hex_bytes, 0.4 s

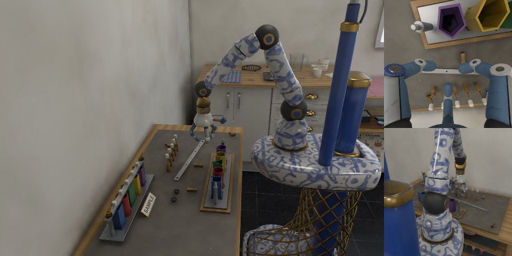R 31 680 1213, 0 100 -1, -74 0 -67, 44, tips 0 -33 137, 25 15 132, -25 15 132. Base. Camera 1681, -2 45 89, 100 4 0

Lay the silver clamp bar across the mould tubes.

72587381A7F67E8BA2A8B80081E7DA800800800800800800800800800
